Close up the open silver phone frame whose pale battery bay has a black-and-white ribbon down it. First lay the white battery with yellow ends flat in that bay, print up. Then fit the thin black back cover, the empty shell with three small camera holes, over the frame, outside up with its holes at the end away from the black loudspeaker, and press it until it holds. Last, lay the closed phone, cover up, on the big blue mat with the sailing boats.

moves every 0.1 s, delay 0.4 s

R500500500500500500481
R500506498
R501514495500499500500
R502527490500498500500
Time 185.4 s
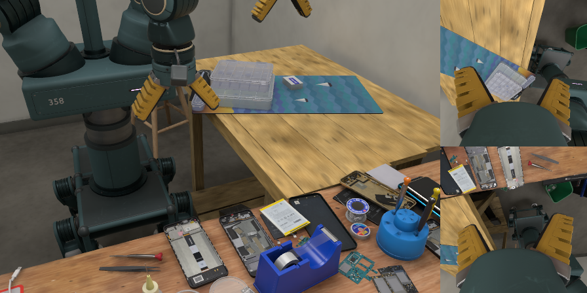C533 R479576398500600500406500465087e416489438 L535559486500600500406500465087e482464533

R504539485500497500500
R503547482500497500500
R504550481500497500500
R503548481499497500500
R504548482499497500500
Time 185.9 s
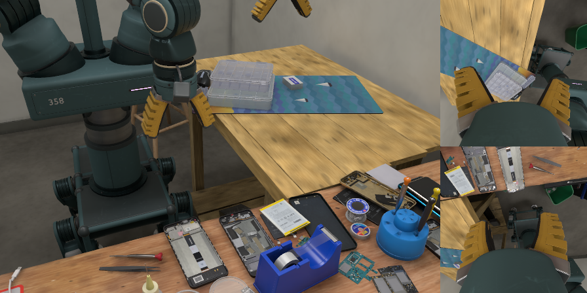C533 R480586394500600500407500463069e419495434 L535559486500600500406500465087e482464533

R503546484
R503544487500499499500
R503537490
R503529493
R502517496
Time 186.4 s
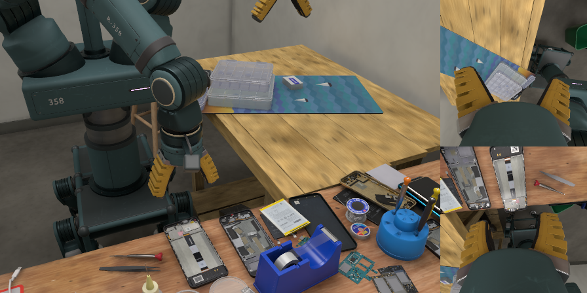C533 R482611384499600500409499458069e426514426 L535559486500600500406500465087e482464533

R500508499
hold
hold
R501500499
R502506495
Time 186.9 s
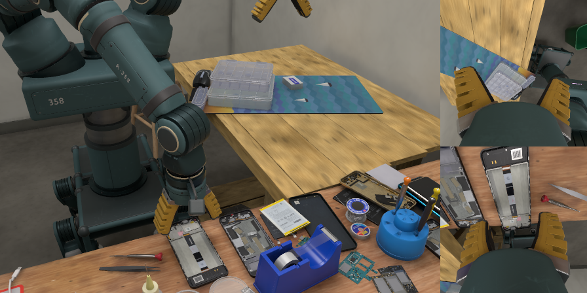C533 R483624381500600500409500458069e429525423 L535559486500600500406500465087e482464533

R503512491
R504518488
R505520488
R504519491
R502514495
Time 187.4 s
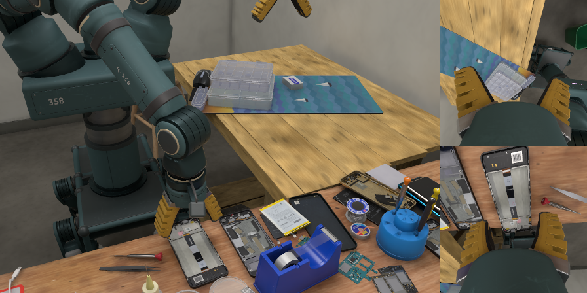C533 R483627379500600500409500458069e429529422 L535559486500600500406500465087e482464533

R501511498
R501510500
R500507500
R500503499
hold
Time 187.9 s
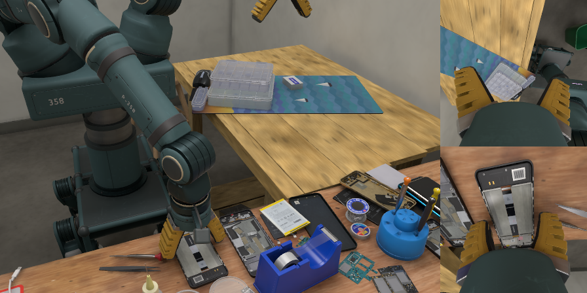C533 R485635376500600500409500458069e431539420 L535559486500600500406500465087e482464533

hold
R499502500500500500487
hold
hold
hold
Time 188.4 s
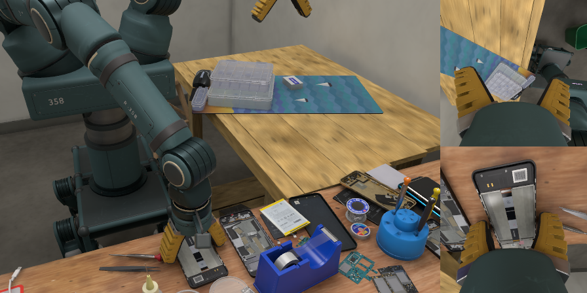C533 R485636375500600500409500458070e431541421 L535559486500600500406500465087e482464533

hold
hold
R501502501
R501499501501500500492
R501494501
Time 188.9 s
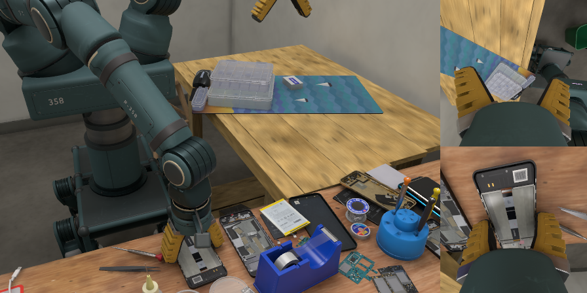C533 R485636375500600499409499458064e431541421 L535559486500600500406500465087e482464533

R500489501500500500500
R500486501
R500488500
hold
hold
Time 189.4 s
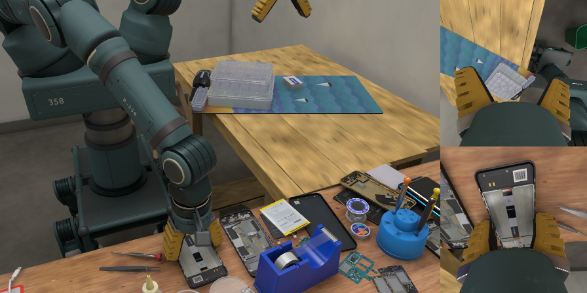C533 R485634376500600500409500458056e431539421 L535559486500600500406500465087e482464533

hold
R497489502500500500519 L499506491500499500488
R493478505 L498512481
R486470505501500497500 L497520467500498500500
R481471505503500494500 L496525459500498500500
R482477503505501489500 L496528454500498500500
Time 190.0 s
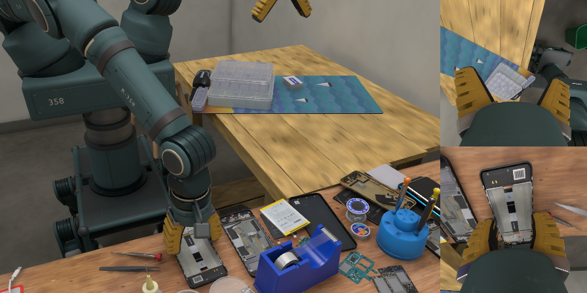C533 R485631376500600500409500458055e430536421 L535559486500600500406500465087e482464533

R486486502507501485500 L496529453499497500500
R487492500508501482500 L496530453499497500500
R486493499508500481500 L495529453500497499500
R485493499508500481500 L495528453500497499500
R484494500509501482500 L496528454499497500500
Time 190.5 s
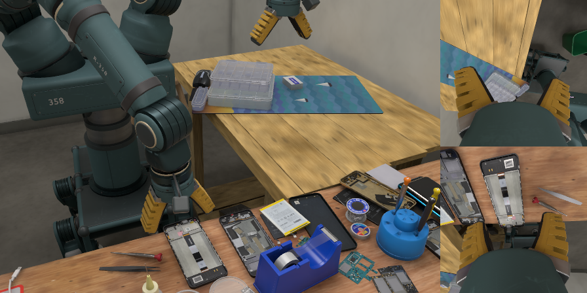C533 R478618378511599504410512459075e417518417 L533571467500600501408500462078e498470518

R484494500509501481500 L496530454499497500500
R484494500508500481500 L496529454500497500500
R483493499508500481500 L496529453500497500500
R484493499508501481500 L496529453499498499500
R484493499509501481500 L496529455499498499500
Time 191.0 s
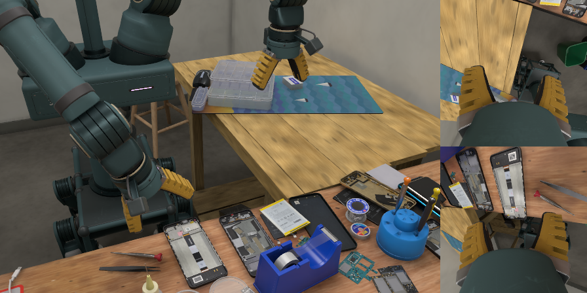C533 R471614378540590516417543463075e397517408 L531585445500600500410500457076e508478502

R484493500509501481500 L496530455499497500500
R484494500508500482500 L498530458500497500500
R484494500508500482500 L500533462500498500500
R484494500508500481500 L503535468
R484493499508501481500 L505536474
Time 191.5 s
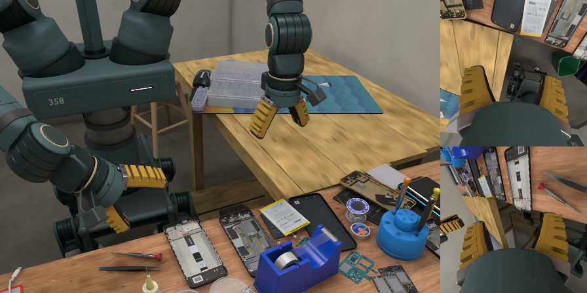C533 R463610378567569526437572472075e370528400 L528600421500600500412500453076e513493480

R484493499508501481500 L506532481
R484493500508501481500 L505525488
R484494500508500481500 L503513494e504514496
R484494500508500481500 L502505498
R487495500507500485500
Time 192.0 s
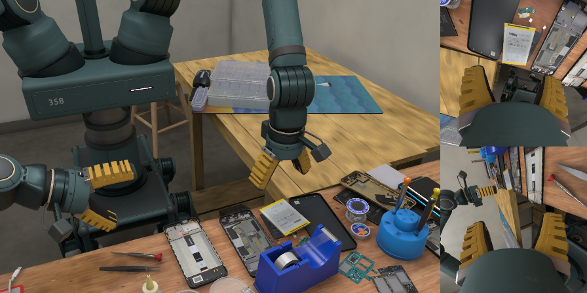C533 R454606378587536533467593486075e347549400 L529619401499600501413500450076e514515460

R491496500505500490500 L500500501
R496498500503500494500
hold
hold
hold
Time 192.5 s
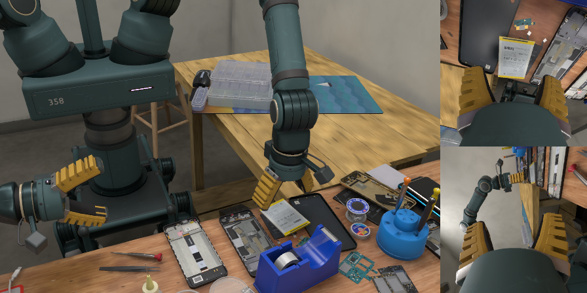C533 R446603377593504535497600498075e338565404 L530624398500600500413500450076e515519459

L502504498500502499500
L505509495500504498500
L508515492500507496500
L509517491500509496500
L506516493500507497500
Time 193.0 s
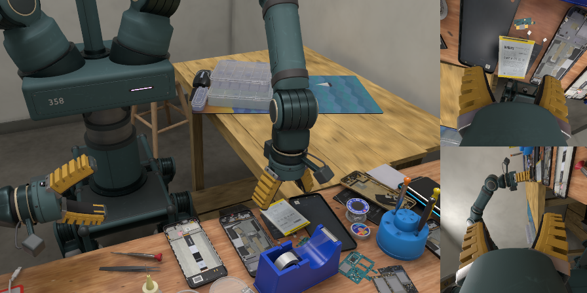C533 R445603377594500535500600500075e338566405 L530625398500600500413500451076e515519459

L504513496500504498500
L502510498
L500509500
L500506500
L499504499
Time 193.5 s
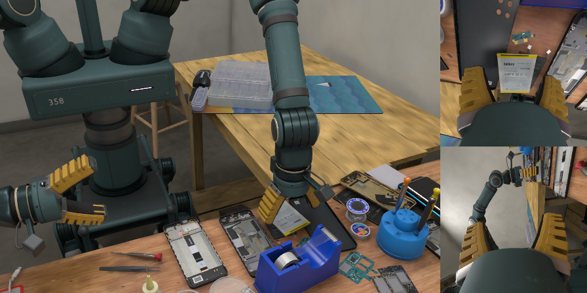C533 R445603377594500535500600500075e338566405 L533632395505600500408505461076e515527455

L495501497
L492501496
L491500495
L493501496
L498501499
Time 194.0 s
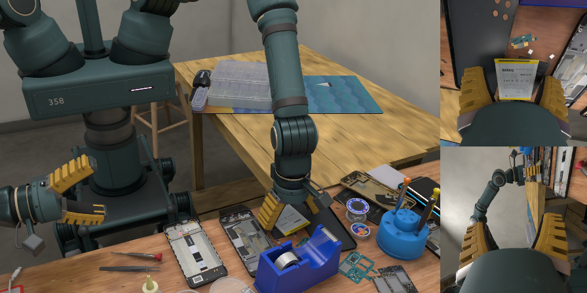C533 R445603377594500535500600500075e338566405 L533635394506600500408505461076e514529454

L503502502
L505502503500498500500
L505502503500496500500
L504501502500493500500
L504500502500490500500
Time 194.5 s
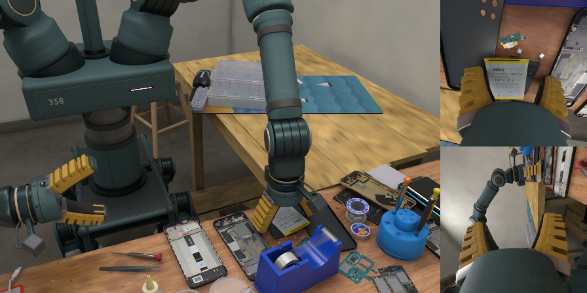C533 R445603377594500535500600500075e338566405 L530635393506600500408505462076e513529453

L502500501500492500500
hold
hold
L500500500500500500475
hold
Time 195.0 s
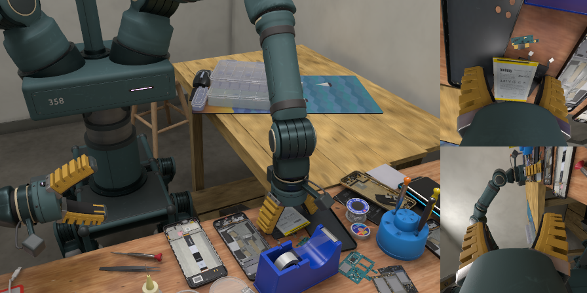C533 R445603377594500535500600500075e338566405 L533636394506600501413505451076e513529453

hold
hold
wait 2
L500502501
L500498501501500500492
R500500500 L500493500
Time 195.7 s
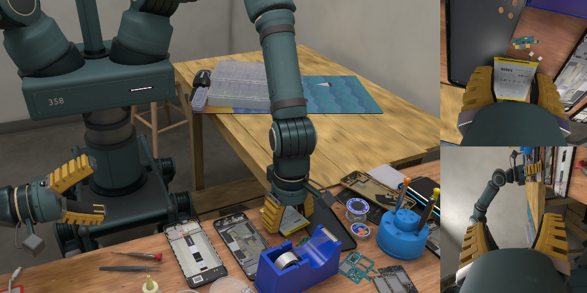C533 R445603378594500535500600500075e338566405 L533636394505600500413505450058e513529453

L498487498
L495483497
L492481496
L492483495500500500506
L494489496
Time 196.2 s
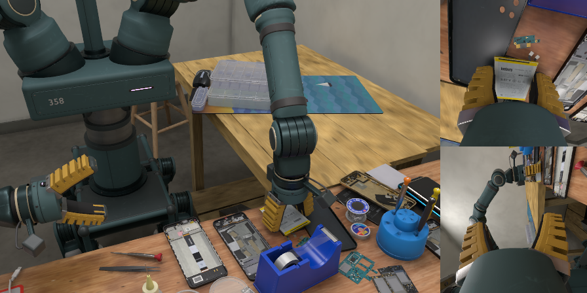C533 R445603377594500535500600500075e338566405 L533634394506600501413505450057e513528453

hold
L500500500
hold
hold
hold
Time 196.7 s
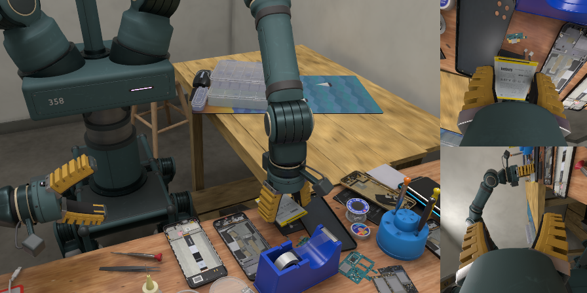C533 R445603378594500535500600500075e338566405 L529626392506600501413505450057e511522454

L496499498500506501500
L490499495501511502500
L482498491502516503500
L475497488502518503500
L471495486502519503500
L468495485502519503500
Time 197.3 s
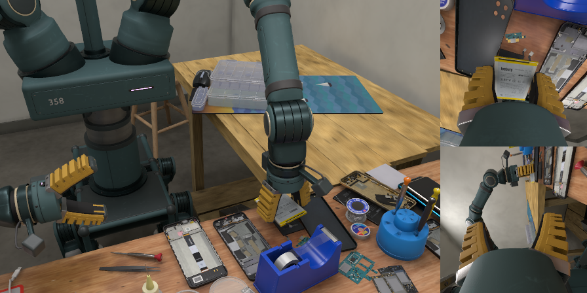C533 R445603377594500535500600500075e338566405 L528626392505600501411505455057e511522453

L468496484502519503500
L467496484503519504500
L468496484503519504500
L468495484502519503500
L471496485502519503500e491510492
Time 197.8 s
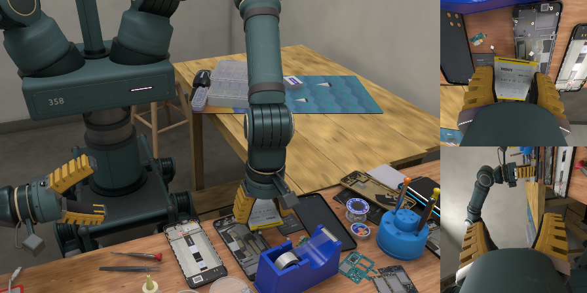C533 R445603378594500535500600500075e338566405 L516624386501600504402501482057e508524450

L475497487502519503500
L482498491502519504500
L488498494502520504500
L494499497500525504500
L498500499499531504500
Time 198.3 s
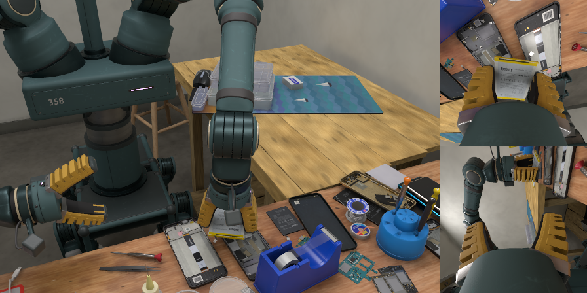C533 R445603377594500535500600500075e338566405 L498622377496600509402495520057e501529444

L500500500498540505500
L500500500498548506500
L500500500497551506500
L501500500497552506500
L500500500497552506500
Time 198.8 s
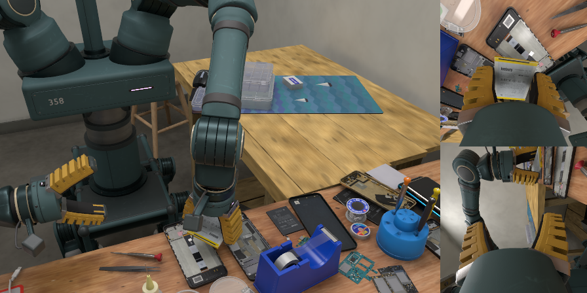C533 R445603377594500535500600500075e338566405 L494622375495599512422488562057e501533443

L500500500498551506500
L500500500498552507500e507510503
L500500500497552507500
L500500500497552507500
L499500500497551506500
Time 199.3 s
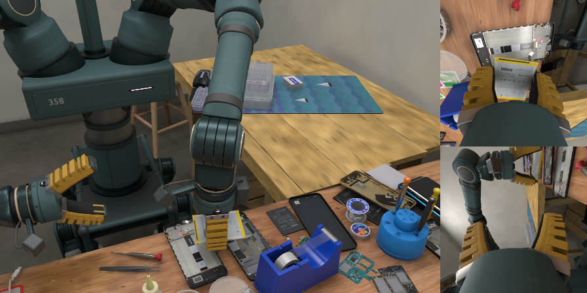C533 R445603377594500535500600500075e338566405 L494622375495599512503488599057e504536444

L500500500498541505500
L500500500499528503500
L500500500499514502500
hold
L501499500500501500500
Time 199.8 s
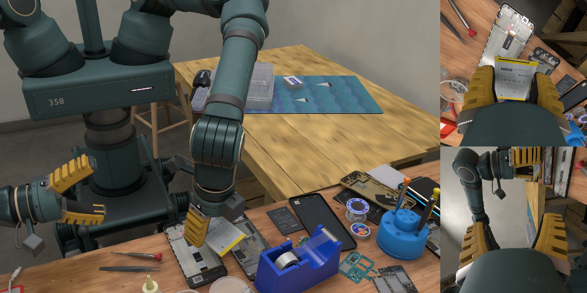C533 R445603377594500535500600500075e337566405 L494622375495599513577496564057e507540446

hold
L500500500
hold
hold
L494505500
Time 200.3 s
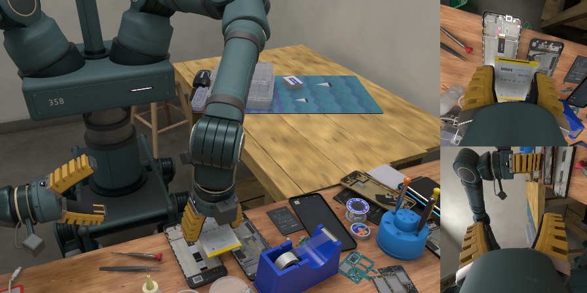C533 R445603377594500535500600500075e337566405 L494622375495599513591499542057e507540446

L487510500
L481516501
L479518501e494511494
L484517501e496512496
L491514500499500500500
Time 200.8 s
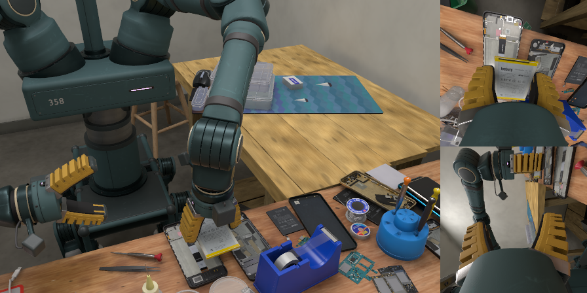C533 R445603378594500535500600500075e337566405 L492624375495599513591499542057e507541445

L496512500
L498510500
L500507500
L500504500500500500510
L501501500500500500506
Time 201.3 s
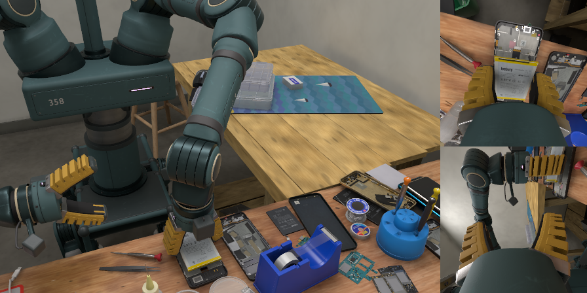C533 R445603377594500535500600500075e337566405 L485632375495599512591499542057e504546443

hold
hold
hold
hold
hold
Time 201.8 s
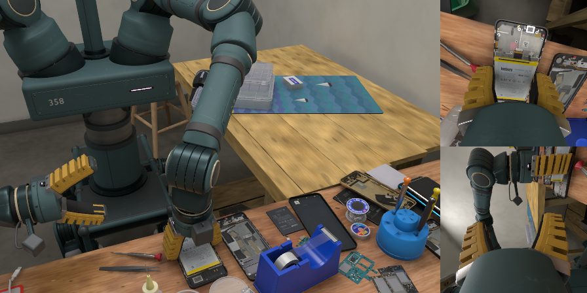C533 R445603377594500535500600500075e337566405 L485634375495599512591499542057e504547443

hold
L500496500
L500490500
L499483501500495500500
L499478502501490499500
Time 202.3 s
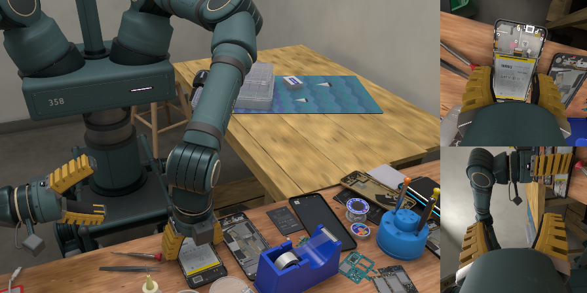C533 R445603377594500535500600500075e337566405 L485634375495599512591499542061e504547443

L501475503501485498500
L502478505501482498500
L501486504501474497500
L500495502502466496500
L499499499503456495500
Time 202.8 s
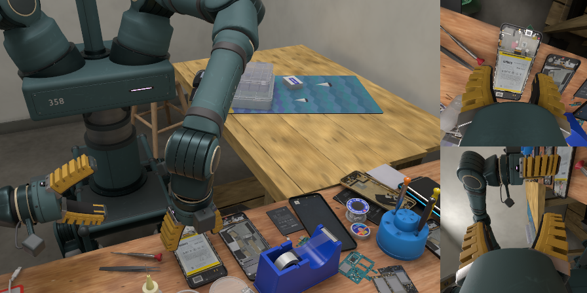C533 R445603378594500535500600500075e337566405 L485626376495599512587498550061e505543444

L500500499503449494500e495496497
L501500500503444493500
L500500500503443493500
L500500500503444493500
L500500500503446493500
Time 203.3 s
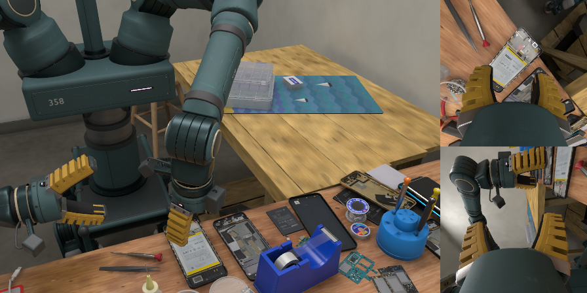C533 R445603377594500535500600500075e338566405 L485621377495599512534490593061e504535445

R500500500 L500500500503452494500
L501500500502460495508
L508498504499469497500
L516496508497477498500
L527496513496481499500
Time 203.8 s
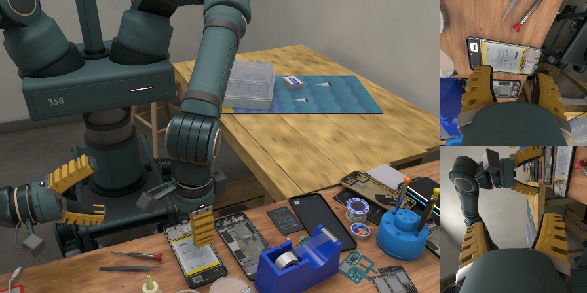C533 R445603378594500535500600500075e338566405 L485622377495599512448487584061e500531443

L535497517495482499500
L541499521495482499500e524485523
L545499522495482498500e525488524
L546500522496482499500e522490523
L546501522496482499500e519490522
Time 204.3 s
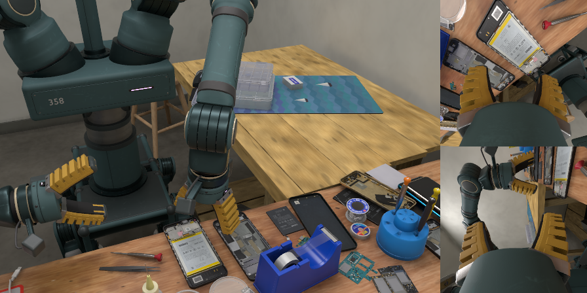C533 R445603377594500535500600500075e338566405 L493620381494600506414492550070e502525446

L547503523496481499500e518492522
L545503522495482499500e517494521
L546504522495482498500e516496520
L546505523496482498500
L543506521496482499500
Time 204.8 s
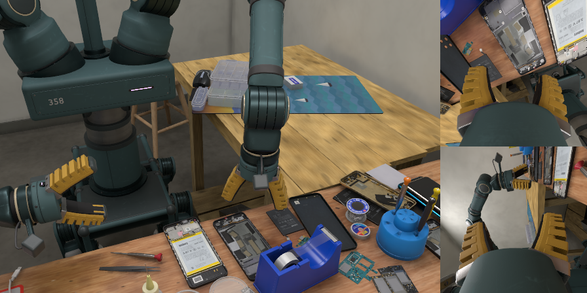C533 R445603377594500535500600500075e338566405 L519620393497600495401497516070e516517460

L537506518496484499500
L529507514497486499500
L519506509497490499500
L509504504498495499500
hold
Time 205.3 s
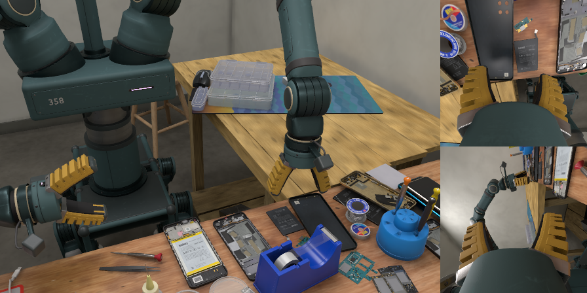C533 R445603377594500535500600500075e338566405 L541623404502599487401500485070e523517469

hold
L500499500500500500500
L500501500
L500510500
L499519499
L499522500
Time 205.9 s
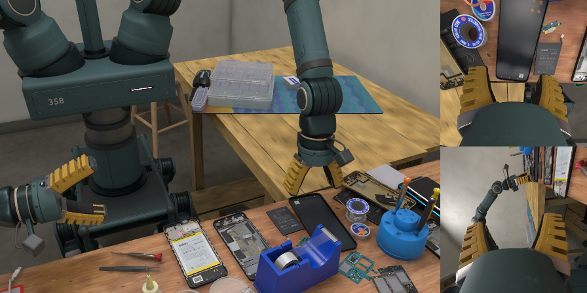C533 R445603377594500535500600500075e338566405 L547625407504599485403500476070e525517471

L500518500
L500515500
L500513500
L500509500
L501504500
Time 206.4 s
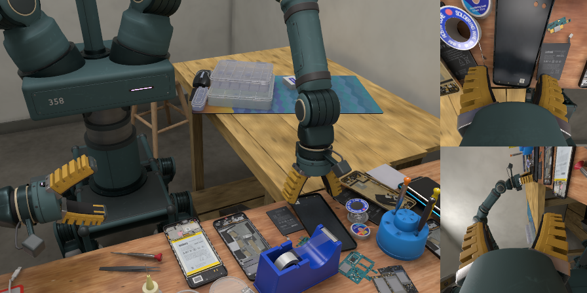C533 R445603377594500535500600500075e338566405 L546632407504599485403500475070e525521469

L500503500500500500491
hold
hold
hold
hold
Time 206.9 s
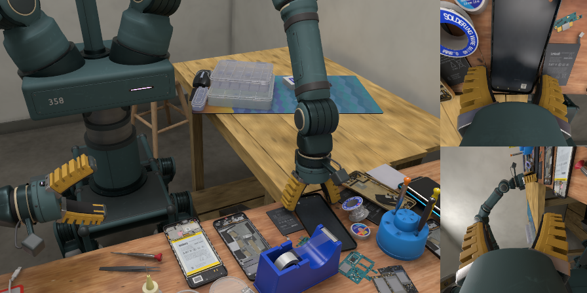C533 R445603378594500535500600500075e338566405 L547636407503599484403499476071e526526468

hold
L500504503502500499495
L499504507504500500500
L498504512507500501500
L497504516509500502500
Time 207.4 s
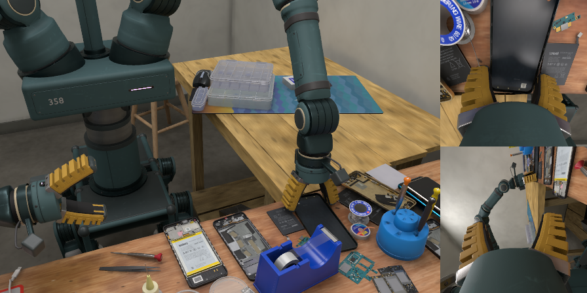C533 R445603378594500535500600500075e338566405 L546636406503599484403499476067e526525468

L496505517509500502500
L496505515508500502500
L497505511506500501500
hold
L499503504
